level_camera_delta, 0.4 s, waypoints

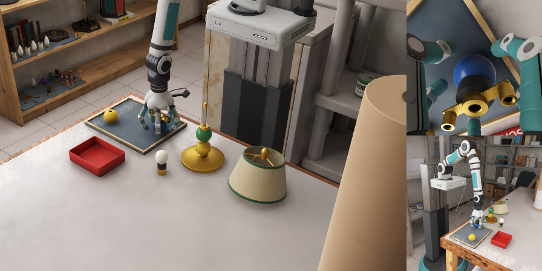R -121 967 1460, 0 100 0, -60 0 -80, 76, tips 0 -46 146, 43 -14 147, 27 37 147, -27 37 146, -44 -14 146. Base. Camera 1005, 2 57 82, 100 -4 0

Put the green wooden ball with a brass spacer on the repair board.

R501453500500500500499t500500500i500500500m499499500r500500500l500500500
